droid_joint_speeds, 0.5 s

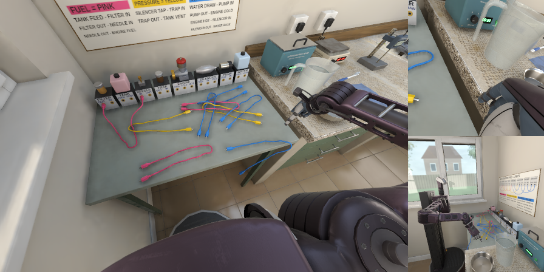R joints 101 101 -113 112 -122 59 -98, 384 -472 83, 12 25 -96, 58 -80 -14, 61, tips 13 -10 103, 13 89 104, 5 37 65, -9 34 61, -18 32 59. Torso joints 640. Base. Head -18 56. Camera 117 -25 529, 53 -17 -83, -31 -95 0

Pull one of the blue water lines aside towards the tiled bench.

[-0.05, 0.17, -0.03, 0.09, 0.03, -0.27, -0.46, 0.47, -0.001, 0.024, -0.008, -0.001, -0.028, -0.013, 0.000, 0.000, -0.002, 0.001, 0.000, -0.003, 0.001, 0.000, -0.004, 0.000, 0.000, 0.000, 0.000, 0.00, 0.00]
